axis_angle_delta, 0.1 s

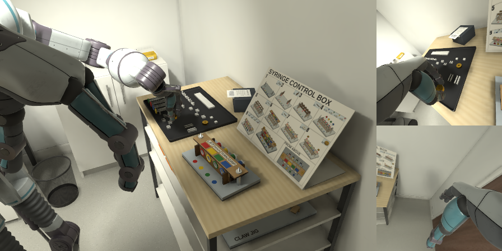R 590 -364 534, 0 0 -100, 100 0 0, 119, tips 21 -14 152, 30 130 154, 6 130 155. L 514 431 114, 0 1 -100, -15 -99 -1, 16, tips 22 -39 153, 34 -76 155, 8 -75 154. Base. Camera 769 -581 729, -16 82 -54, 99 14 -7

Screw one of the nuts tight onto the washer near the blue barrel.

right position: 0.1 0.0 0.0; rotation: 0.50 -0.86 0.00 0.1
left position: 3.4 -3.6 1.8; rotation: 0.01 0.05 -1.00 9.0; gripper: 0.2; thumb: 0.1 -1.5 -0.4; index: -0.2 0.8 -0.3; middle: 0.0 0.7 -0.3
base: 0.0 0.0 0.0
